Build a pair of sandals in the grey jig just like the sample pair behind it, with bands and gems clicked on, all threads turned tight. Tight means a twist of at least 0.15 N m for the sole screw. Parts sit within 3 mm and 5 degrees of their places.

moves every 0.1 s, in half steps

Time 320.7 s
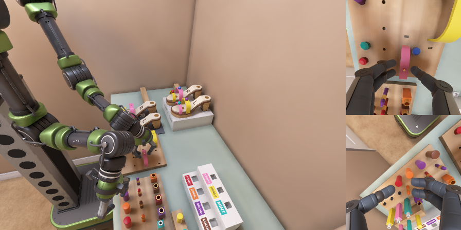C540 R459645310500600501532500595028t500476629i512522630m488522631e386607355 L473664374500600500596500529030t500524646i512477647m488477647e393592425

L498510502502500500500
hold
Lt500495500i500505500m500505500
Lt500488500i500512500m500512500
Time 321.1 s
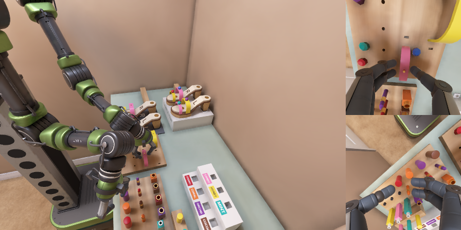C540 R459645310499600501532500595028t500476629i512522630m488522631e386607355 L473664374500600501596500529025t500521646i512479647m488480647e393591425

Lt500495499i500504499m500504499
Lt500497500i500503500m500503500
Lt500495498i500504498m500504498
Lt500488496i500509497m500510497
Lt500483493i500514495m500514495
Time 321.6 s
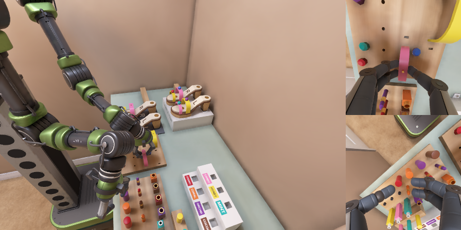C540 R459645310499600501532500595028t500476629i512522630m488522631e386607355 L473664374500600501596500529013t500515645i512485646m488485647e393591425

Lt500483493i500514495m500514495
hold
Lt500484493
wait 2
L500486500
L498470502
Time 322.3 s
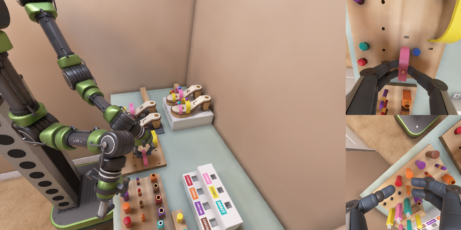C540 R459645310499600501532500595028t500476629i512522630m488522631e386607355 L473664374500600501596500529013t500515645i512485646m488485646e393591425

L492452512
L482444526
L462446556
L442456584
